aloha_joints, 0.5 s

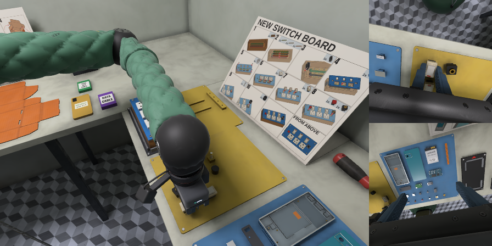R joints 93 60 -83 114 -85 98 -126, 703 -315 233, 0 0 -100, 0 -100 0, 110. L joints 74 30 -87 125 -105 94 93, 542 -25 31, 0 0 -100, 3 100 0, 21. Torso joints 613. Base. Camera 459 -242 489, 28 69 -67, 90 -42 -6
[1.283, 0.517, -1.525, 2.185, -1.837, 1.633, 1.622, 0.19, 1.618, 1.045, -1.451, 1.983, -1.491, 1.705, -2.196, 1.00, 0.613, 0.000, 0.000, 0.000]

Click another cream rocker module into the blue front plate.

[1.360, 0.627, -1.445, 2.247, -1.711, 1.675, 1.578, 0.00, 1.618, 1.044, -1.451, 1.984, -1.491, 1.706, -2.194, 1.00, 0.613, 0.000, 0.000, 0.000]
